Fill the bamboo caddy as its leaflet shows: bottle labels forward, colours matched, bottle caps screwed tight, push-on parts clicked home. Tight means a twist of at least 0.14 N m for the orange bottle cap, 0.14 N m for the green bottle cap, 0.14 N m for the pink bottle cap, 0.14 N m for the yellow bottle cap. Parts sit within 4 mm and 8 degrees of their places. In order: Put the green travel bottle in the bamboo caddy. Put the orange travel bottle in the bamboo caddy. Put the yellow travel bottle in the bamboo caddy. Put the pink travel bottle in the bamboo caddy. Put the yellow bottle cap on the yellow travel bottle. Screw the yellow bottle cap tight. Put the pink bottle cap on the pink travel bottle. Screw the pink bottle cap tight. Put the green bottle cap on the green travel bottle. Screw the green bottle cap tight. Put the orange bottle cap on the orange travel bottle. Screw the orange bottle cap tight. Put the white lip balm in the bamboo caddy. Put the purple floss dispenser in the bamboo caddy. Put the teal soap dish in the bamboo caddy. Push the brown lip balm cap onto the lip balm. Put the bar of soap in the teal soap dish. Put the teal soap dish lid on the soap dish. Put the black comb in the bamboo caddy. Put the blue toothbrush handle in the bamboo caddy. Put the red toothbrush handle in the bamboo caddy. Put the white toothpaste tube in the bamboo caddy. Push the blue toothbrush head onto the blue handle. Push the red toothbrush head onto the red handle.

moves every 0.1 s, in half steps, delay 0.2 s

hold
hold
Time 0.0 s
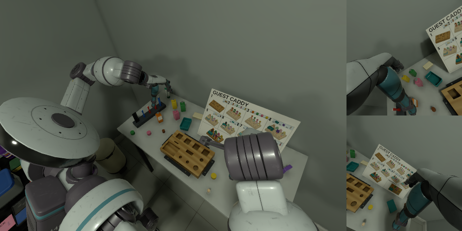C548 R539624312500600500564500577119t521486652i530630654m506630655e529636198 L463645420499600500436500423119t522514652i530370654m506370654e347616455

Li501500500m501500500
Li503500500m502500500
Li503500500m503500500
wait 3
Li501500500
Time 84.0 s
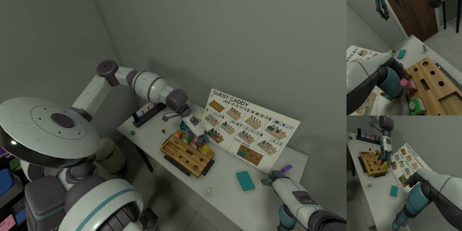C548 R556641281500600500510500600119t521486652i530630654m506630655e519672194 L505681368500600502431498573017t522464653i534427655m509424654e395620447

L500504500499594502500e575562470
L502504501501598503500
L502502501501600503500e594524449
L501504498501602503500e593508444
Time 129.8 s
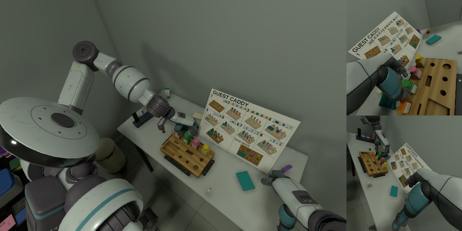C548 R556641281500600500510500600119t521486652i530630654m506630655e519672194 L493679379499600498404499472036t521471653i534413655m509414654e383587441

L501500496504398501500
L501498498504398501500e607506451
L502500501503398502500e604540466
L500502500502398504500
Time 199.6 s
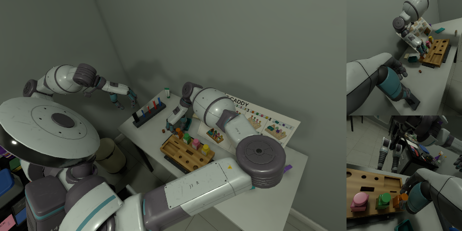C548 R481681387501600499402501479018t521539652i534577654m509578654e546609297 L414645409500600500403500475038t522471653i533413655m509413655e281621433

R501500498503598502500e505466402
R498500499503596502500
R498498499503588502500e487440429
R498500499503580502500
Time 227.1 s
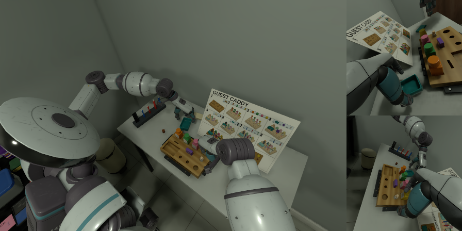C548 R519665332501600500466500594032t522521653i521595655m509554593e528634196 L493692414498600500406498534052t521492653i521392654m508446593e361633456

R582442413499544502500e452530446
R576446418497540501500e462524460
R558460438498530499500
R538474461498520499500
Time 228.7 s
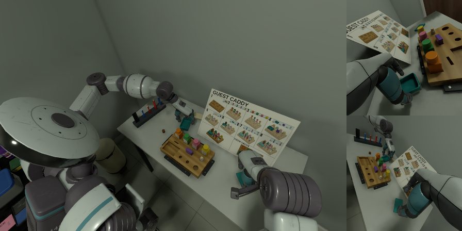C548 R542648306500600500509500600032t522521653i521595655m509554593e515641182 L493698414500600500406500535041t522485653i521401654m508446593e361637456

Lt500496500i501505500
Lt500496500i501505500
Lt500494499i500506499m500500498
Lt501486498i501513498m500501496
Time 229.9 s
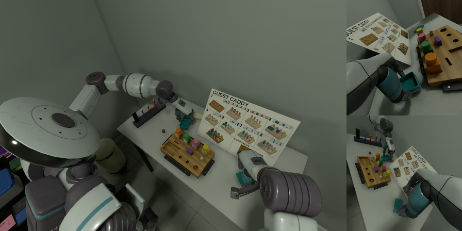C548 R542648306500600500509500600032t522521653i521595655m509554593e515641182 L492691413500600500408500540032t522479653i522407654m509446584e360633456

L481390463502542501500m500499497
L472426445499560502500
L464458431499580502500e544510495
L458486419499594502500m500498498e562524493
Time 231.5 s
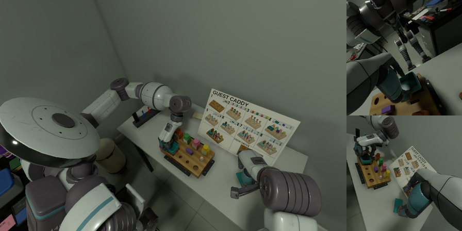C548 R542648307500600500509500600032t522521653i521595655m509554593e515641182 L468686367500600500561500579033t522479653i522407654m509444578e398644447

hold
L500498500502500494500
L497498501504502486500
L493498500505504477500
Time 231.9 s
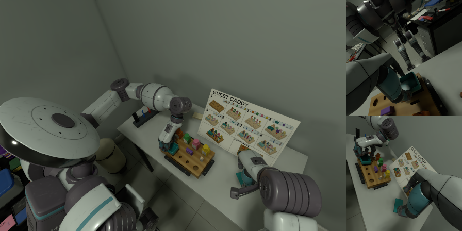C548 R542648307500600500509500600032t522521653i521595655m509554593e515641182 L468687367501600501561499579033t522479653i522407654m509444578e398645447

L491500499507506476500
L494506498505504482500
L497512501504502491500
L497512501
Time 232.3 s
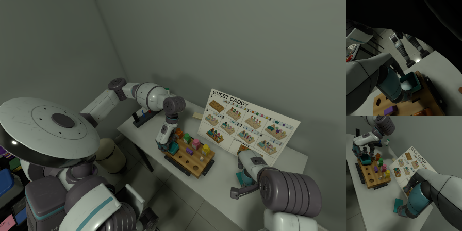C548 R542648307500600500509500600032t522521653i521595655m509554593e515641182 L468687367515599504563487577033t522479653i522407654m509444578e394645448

L496506499499500502500
L497506501495500511500e507500497
L503508502494500520500
L512514503494500523500
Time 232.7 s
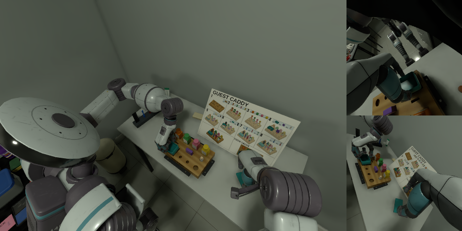C548 R542648307500600500509500600032t522521653i521595655m509554593e515641182 L467689367515599504563488577033t522479653i522407654m509444578e393645449

L513518502494500523500
L509520501494500516500
L504518501
hold
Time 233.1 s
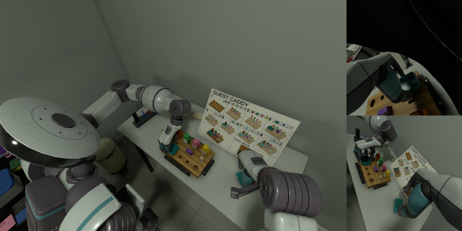C548 R542648306500600500509500600032t522521653i521595655m509554593e515641182 L468692367501600500564500577033t522479653i522407654m509444578e398647447

L500504500
hold
hold
L500502500t501484498i502516498
L500500500t500495499i500506499
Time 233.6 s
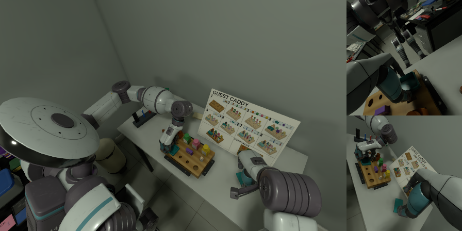C548 R542648306500600500509500600032t522521653i521595655m509554593e515641182 L469693367500600499564501577034t522479653i522407654m509444578e399649446

Lt500501500i500500499
Li500499500
hold
L500498500t500501500i500499500
L500488500t500503500i500498500
L500478500t500506500i500493500m500501504
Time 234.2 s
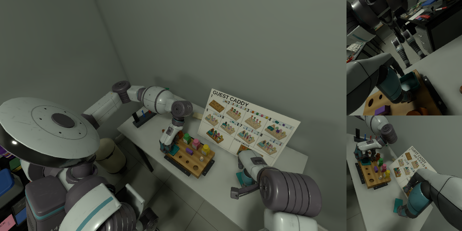C548 R542648306500600500509500600032t522521653i521595655m509554593e515641182 L469693367500600499564501577037t522481653i521405654m509444578e399649446

L500470500m500501507e502478501
L500472500t499502500i500496500m500500507
L500482500m500500508
Lm500500507
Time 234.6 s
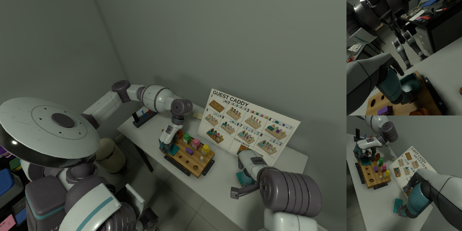C548 R542648307500600500509500600032t522521653i521595655m509554593e515641182 L469689367500600499564501577045t522487653i521398654m509445584e399646446

Lm500501506
hold
L499498502502498501500t500498500i500502500
L496494514502488501500t500494500i500506500
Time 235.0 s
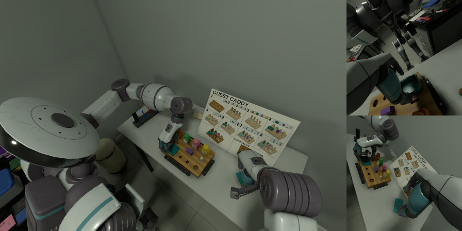C548 R542648307500600500509500600032t522521653i521595655m509554593e515641182 L469687367500600499564501577044t521486653i521398654m509445592e399645446

L488490533500474500500t500491500i500509500
L477486564500452500500t500490500i500510500e404492537
L467486589500430500500t500499500i500502500e363488544
L461496606500416500500t501493499i501508499m500500498e333492543
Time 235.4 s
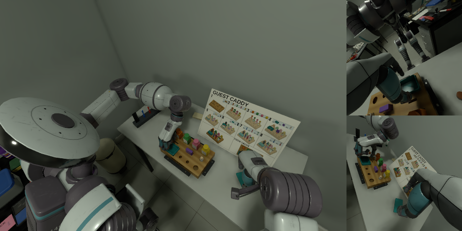C548 R542648306500600500509500600032t522521653i521595655m509554593e515641182 L467686371499600500554500584034t521480653i521405654m509446593e390644450

L459512609498414499500t500499500i500502500m500500501e326502531
L462536600498420499500t500497500i500503500m500500501e340512516
L469550587501430498500t500498500i500501500m500500501e362516505
L478548562501450498500t501489498i501510498m500500497e403518498
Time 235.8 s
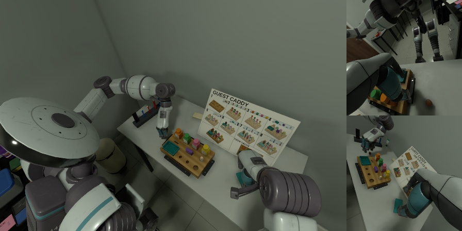C548 R542648307500600500509500600032t522521653i521595655m509554593e515641182 L459686392499600500499500600026t521475653i522411654m509446592e357644456

L486534539501468498500t500498500i500501500m499500500e440514496
L494518516500484500500t500496500i500503500m500500499e472504498
L499506504t499504501i499495501m500500502
hold
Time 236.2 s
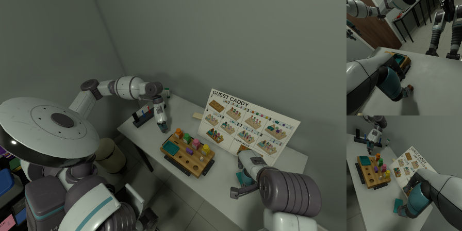C548 R542648307500600500509500600032t522521653i521595655m509554593e515641182 L455695404499600500467500594018t522469652i523415654m508446592e343647456

L500500500
hold
hold
L500512500500502500500t500496500i500502500
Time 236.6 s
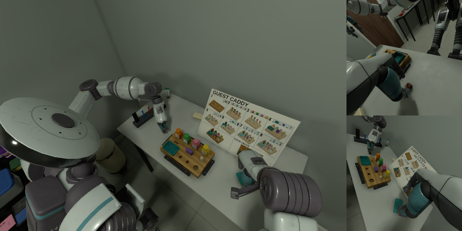C548 R542648307500600500509500600032t522521653i521595655m509554593e515641182 L455695404499600500466500594023t521472653i522412654m508446593e343646456

L499526497t500494500i500503500
L498536499
L500534500501500498500t500496500i500503500
L500522500t500496500i500503500
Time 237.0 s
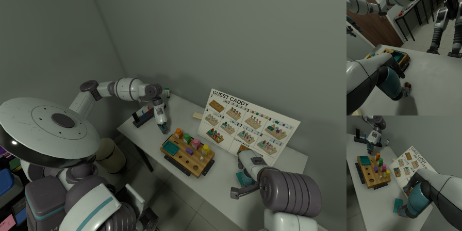C548 R542648306500600500509500600032t522521653i521595655m509554593e515641182 L455699404499600500467500594017t521467653i522414654m508446593e343649456

Li500503500
L500500500t500497500i500503500
Lt500496500i501503500
Lt500496500i501504500
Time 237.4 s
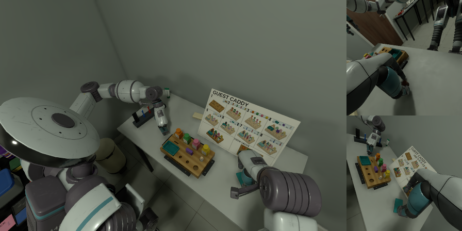C548 R542648306500600500509500600032t522521653i521595655m509554593e515641182 L455702404500600500467500594011t522463653i523417654m508446593e342650455

Lt500496500
Lt500496500i500503500
Lt500496500i500503500
Lt500501500i500501500
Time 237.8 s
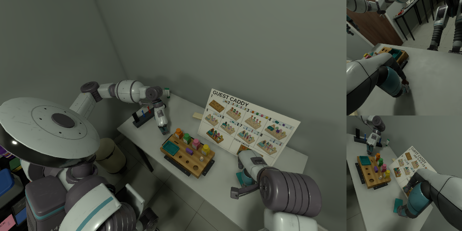C548 R542648307500600500509500600032t522521653i521595655m509554593e515641182 L455702404500600500467500594005t522459653i524420654m508446593e342650455

L498498499t500496499i500504499m500500499
L503486492500498500500t501491497i501509498m500500496
L508470481500494500500t501486495i502512496e508480503
L518446452500484500500t501487496m500500496e517468504
L528428422500472500500t501487496i502512496m500500496e528460504
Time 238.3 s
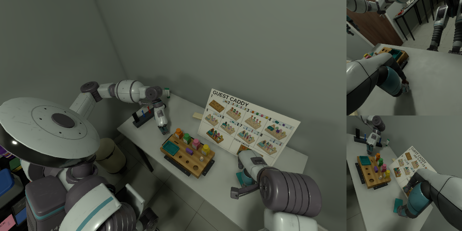C548 R542648307500600500509500600032t522521653i521595655m509554593e515641182 L455700403500600500466500594002t522457653i524422655m509446590e343649456

L536416402500466500500m500500496e543452504
L541418395498462499500m500500496e554444502
L549428393498460499500m500500496e564440502
L559444393498456499500e584442496
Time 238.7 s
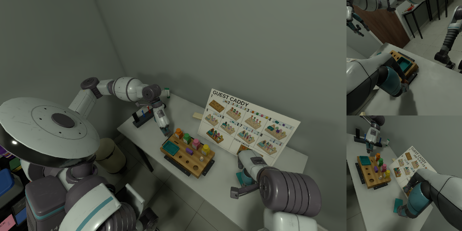C548 R542648306500600500509500600032t522521653i521595655m509554593e515641182 L461686387499600501448498586001t522456653i524423654m509446586e351638456

L577466395498452499500m500500496e606444489
L594488399499448497500e620446481
L607508410499448497500e635458470
L617518424498448496500m500499498e639474460
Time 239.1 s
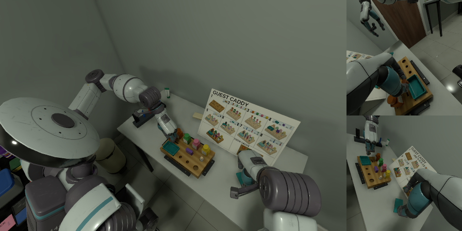C548 R542648307500600499509501600032t522521653i521595655m509554593e515641182 L475676366498600501424498564001t522456653i524423654m509445581e373626454

L622526439498450496500e637490452
L619530451501452496500e628498448
L595526462501462496500e599504455
L564518475501474496500
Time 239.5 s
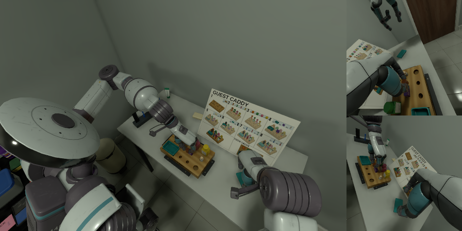C548 R542648307500600499509501600032t522521653i521595655m509554593e515641182 L498680352498600500406498533002t522456653i524423654m509445578e401622445

L533508491
L511504498502496497500
hold
hold
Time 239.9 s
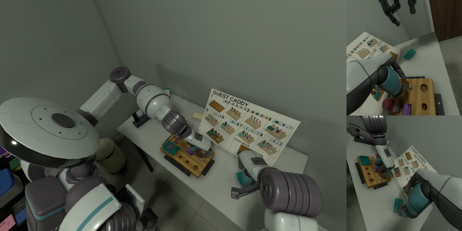C548 R542648306500600500509500600032t522521653i521595655m509554593e515641182 L510683347499600500402499518002t522456653i524423654m509445578e410623440

L502504501501500498500t502485495i502515496
L501508503499500497500t503479493i503520494
L498512503501500496500i503521493
L498514503
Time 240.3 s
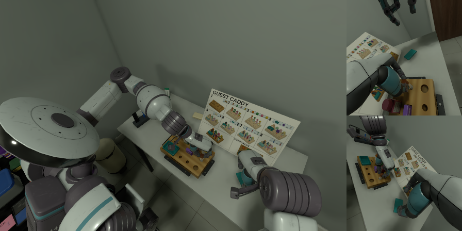C548 R542648306500600500509500600032t522521653i521595655m509554593e515641182 L510684347500600501402500518002t522456652i524423654m509445578e410624440

L499518502
L500522500
L500522500
L500518500
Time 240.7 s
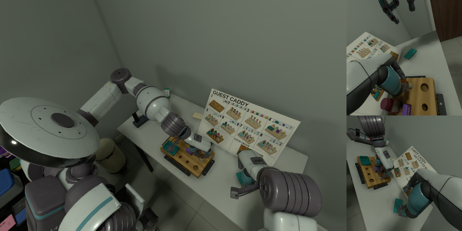C548 R542648306500600500509500600032t522521653i521595655m509554593e515641182 L510687348502600501402502518001t522455653i524423654m509445578e409627441

L500516500
L500514500
L500514500
hold
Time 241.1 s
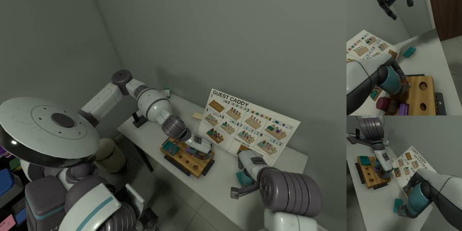C548 R542648306500600500509500600032t522521653i521595655m509554593e515640182 L510690348502600501402502518001t522455653i524423654m509445578e409629441

L500506500
L500498500
L500492500e501486498
L500486500
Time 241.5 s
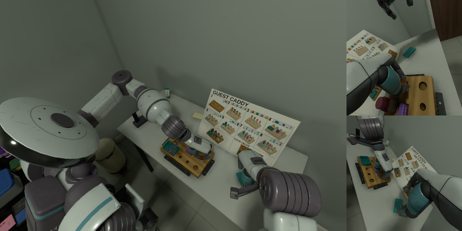C548 R542648306500600500509500600032t522521653i521595655m509554593e515641182 L510690348502600501402502518001t522456653i524423654m509445578e409629441

L500488500
hold
hold
hold
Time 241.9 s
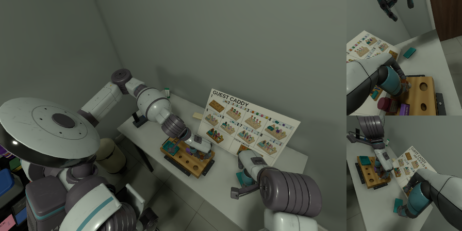C548 R542648306500600500509500600032t522521653i521595655m509554593e515641182 L510688348502600501402502518001t522456653i524423654m509445578e409626441

L500504500t503482494i503517494
L498508499499500497500t502485495i502515495
L497510501t502487496i502513496
L497510501501500496500t502488497i502512497
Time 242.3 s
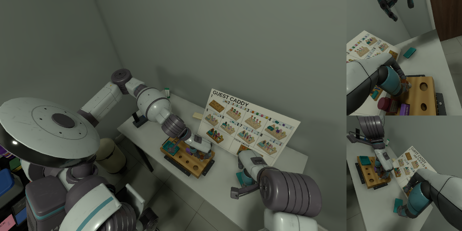C548 R542648306500600500509500600032t522521653i521595655m509554593e515641182 L510689348502600501402502518001t522456653i524423654m509445578e409627441

Lt502489497i502511497
Lt501489497
Lt501490497i501510497
Lt501492497i501509497
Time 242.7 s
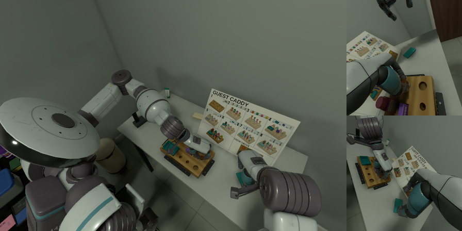C548 R542648307500600500509500600032t522521653i521595655m509554593e515641182 L510690348505600502402504518002t522456653i524422654m509445578e408629442

Lt501494498i501507498
Lt500498500i500502500
L500500500t500500501i500499500
L500498500t500501500
Li500499500
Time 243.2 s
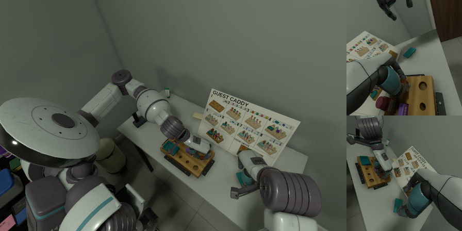C548 R542648306500600500509500600032t522521653i521595655m509554593e515641182 L510690348505600502402504518003t522457653i523422655m509445578e408629442

Lt500501499
Lt500503500i500497500
Lt500509500i499493500m500501504
L500496500t500512500i499490500m500501507
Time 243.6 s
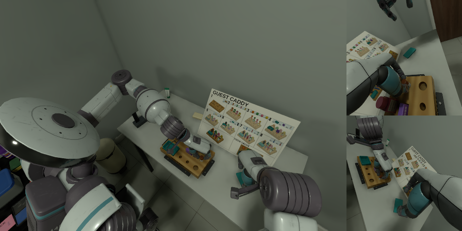C548 R542648307500600500509500600032t522521653i521595655m509554593e515641182 L510690348504600502402504518006t521458653i523420655m509445578e408629442

L500486500t500513500i498489500m500499509
L497472501500498500500t500513500i499489500m500500508
L483446503499490502500t500512500i499489500m500500507e490460501
L472424510499482502500t500512500i500489500e482446502
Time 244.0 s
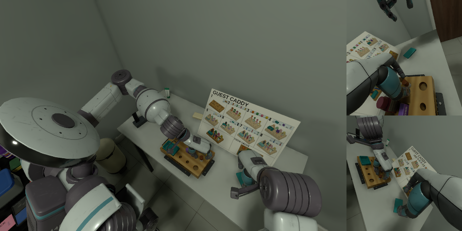C548 R542648307500600500509500600032t522521653i521595655m509554593e515641182 L510688348505600501402504518025t521472653i522408655m509445587e408627442

L462418528499470502500i500494500e468440508
L463434552499460502500t500504500i500498500m500500501e458448513
L475460589499450502500i500501500e451466516
L489482618498444503500i500502500e445482521
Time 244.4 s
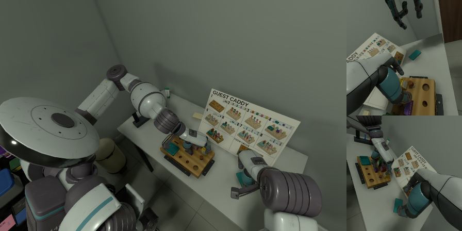C548 R542648306500600500509500600032t522521653i521595655m509554593e515641182 L504674351504600501400504502043t521485653i521397655m509445592e402616443

L497496635498440503500e450488517
L500504637498440503500e457494515
L503510636501442503500e466500511
L508520633501446503500e475506509
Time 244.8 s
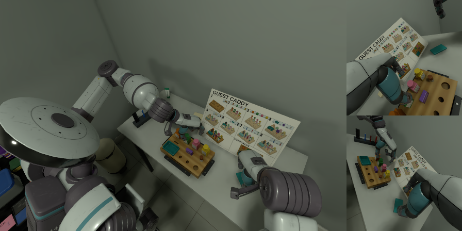C548 R542648307500600500509500600032t522521653i521595655m509554593e515641182 L501670375502600500407502463043t521485653i521399655m509445592e391614447

L513538629502452501500e482520509
L517556622502456501500e493530507
L521570620501460503500e501538506
L524574616502462501500e508538503
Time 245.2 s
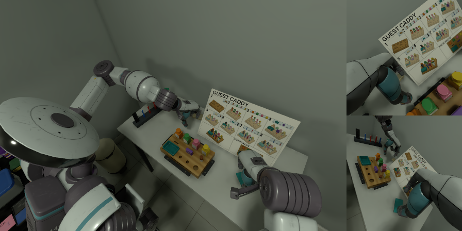C548 R542648306500600500509500600032t522521653i521595655m509554593e515641182 L503675401501600500426501433043t521485653i521399655m509445592e386618450

L522576611502464501500e512536501
L521568603502466501500
L516552580502474501500
L511536553503482499500
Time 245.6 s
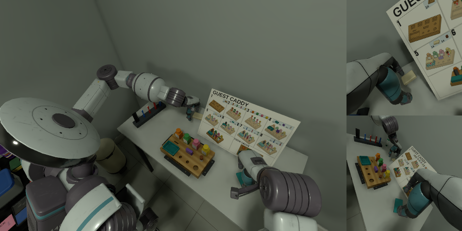C548 R542648307500600500509500600032t522521653i521595655m509554593e515640182 L507689424500600499446499416043t521485653i521399655m509445592e388625450

L506518523
L503508507
hold
hold
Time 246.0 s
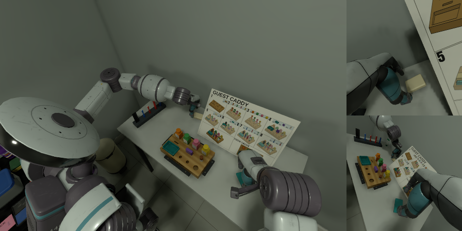C548 R542648307500600500509500600032t522521653i521595655m509554593e515641182 L509695434500600500456500410043t521485653i521399655m509445592e389628450

L500514500t500498500i500502500
L500526500502500501500t500495500i500505500
L499536502e506512499
L500534500t500496500i500505500e506512499
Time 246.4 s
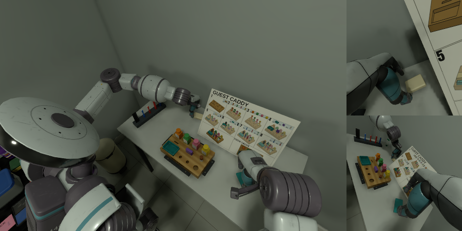C548 R542648306500600500509500600032t522521653i521595655m509554593e515641182 L509697434500600500456500410041t521484653i521400655m509445592e389630450

L500522500t500496500i500505500e503508499
Li500505500
Lt500496500i500505500
Lt500496500i500505500
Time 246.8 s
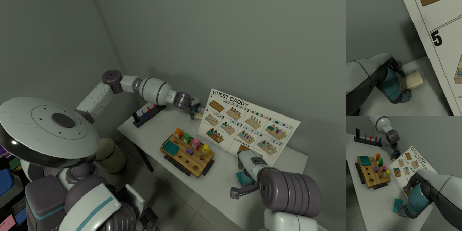C548 R542648307500600500509500600032t522521653i521595655m509554593e515641182 L509702434499600501456500410033t521479653i521406655m509445592e390631450

Lt500496500i500505500
Lt501496500i501506500
Lt500501500i500502500
Lt501492499i501509498m500500499
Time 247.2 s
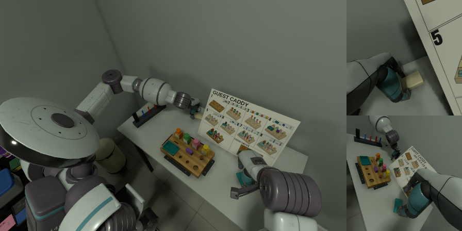C548 R542648306500600500509500600032t522521653i521595655m509554593e515641182 L509702434499600501456501410026t521475653i522411655m509445592e390631450

Lt502482496i503518495m500501496
L500498500t502473494i504525493
L498490496500504500500m500500496
L494478491498508499500t502474494i504525493m500500496
